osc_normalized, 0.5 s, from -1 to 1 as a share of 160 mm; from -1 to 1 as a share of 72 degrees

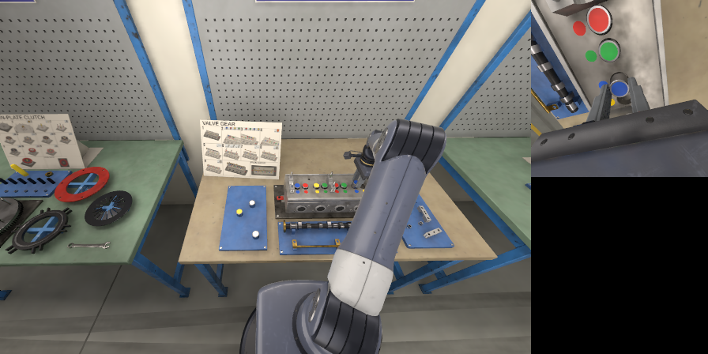R 572 -254 134, -1 1 -100, 100 2 -1, 29. Base. Head 0 48. Camera 20 153 778, 67 0 -74, 0 -100 0

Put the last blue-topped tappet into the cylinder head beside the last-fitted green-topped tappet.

[0.000, 0.000, -0.072, 0.000, 0.000, 0.000, 0.59, 0.000, 0.000, 0.000, 0.000, 0.000]
